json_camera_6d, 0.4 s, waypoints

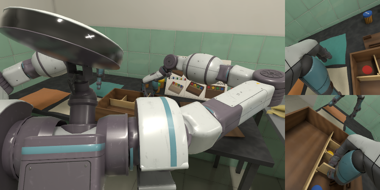R 38 8 1055, -6 89 45, -95 -19 26, 0, tips 22 47 153, 31 66 154, 7 67 154. L -254 -77 1046, -3 90 43, 9 43 -90, 119, tips 22 14 152, 30 -130 154, 6 -130 154. Base. Camera 1334, 3 -90 -43
{"right": {"position": [0.038, 0.008, 1.055], "rotation": [-0.317, 0.413, -0.853, -0.946, -0.194, 0.258], "gripper": 0.000, "thumb": [0.022, 0.047, 0.153], "index": [0.031, 0.066, 0.154], "middle": [0.007, 0.067, 0.154]}, "left": {"position": [-0.254, -0.077, 1.046], "rotation": [0.996, -0.016, 0.093, 0.091, 0.431, -0.898], "gripper": 0.119, "thumb": [0.022, 0.014, 0.152], "index": [0.030, -0.130, 0.154], "middle": [0.006, -0.130, 0.154]}, "base": [0.000, 0.000, 0.000]}

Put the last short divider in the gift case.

{"right": {"position": [0.038, 0.015, 1.059], "rotation": [-0.317, 0.413, -0.854, -0.946, -0.194, 0.258], "gripper": 0.000, "thumb": [0.026, 0.081, 0.137], "index": [0.028, 0.044, 0.144], "middle": [0.006, 0.054, 0.148]}, "left": {"position": [-0.254, -0.077, 1.046], "rotation": [0.996, -0.016, 0.093, 0.091, 0.431, -0.898], "gripper": 0.119, "thumb": [0.022, 0.014, 0.152], "index": [0.030, -0.130, 0.154], "middle": [0.006, -0.130, 0.154]}, "base": [0.000, 0.000, 0.000]}
